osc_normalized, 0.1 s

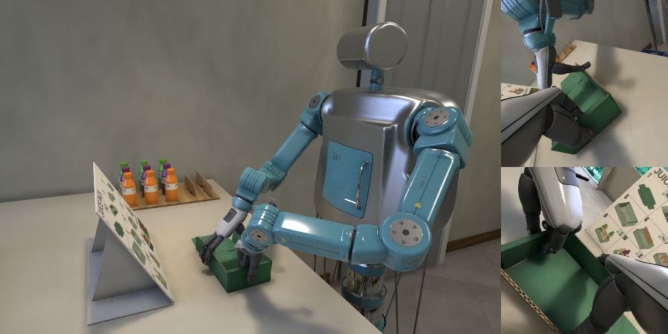R 458 -57 881, -14 -3 -99, 98 15 -14, 96, tips 14 -38 104, 21 130 107, 4 130 108. L 459 64 883, 0 0 -100, -4 100 0, 0, tips 15 -38 124, 16 -56 122, 7 -46 60. Base. Camera 787 809 1408, -39 -88 -27, -92 40 2

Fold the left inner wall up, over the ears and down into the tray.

[0.000, 0.000, 0.000, 0.000, 0.000, 0.000, -1.00, 0.000, 0.000, 0.000, -0.002, -0.010, 0.005, 0.000, 0.000, 0.000, 0.000, 0.000, -0.019, 0.000, 0.000, 0.000, 1.00, 0.002, 0.016, 0.012, 0.000, -0.019, 0.013, 0.000, 0.000, 0.000, 0.000, 0.000, 0.000]
